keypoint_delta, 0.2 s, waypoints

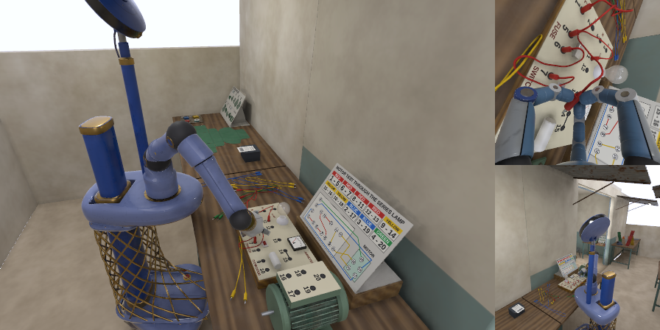R 48 765 870, 27 72 64, 84 -51 21, 8, tips 0 -15 131, 8 7 129, -7 7 129. Base. Camera 909, 0 48 88, 100 -1 0

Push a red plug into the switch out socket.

R496573499517460533507472519t500506496i497496497m503495496 B500500500
